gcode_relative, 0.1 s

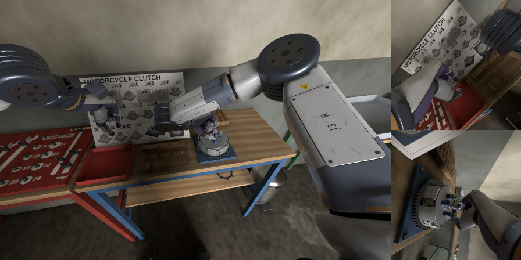R 509 -162 933, -36 -68 -64, 84 -53 9, 0, tips 13 35 124, 16 55 124, 7 45 63, -10 43 56, -22 42 51. L 498 176 1033, 0 0 -100, -97 26 0, 11, tips 15 -28 124, 15 -66 126, 7 -43 74, -10 -40 66, -22 -39 59. Base. Camera 134 -15 1306, 74 -13 -65, -18 -98 0

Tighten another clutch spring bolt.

T1 M100 (thumb) -4.5 -16.0 11.1
T1 M100 (index) -3.8 13.6 10.4
T2 G91 G1 X0.0 Y0.0 Z0.0 A0.0 B0.0 C0.0 S11.5
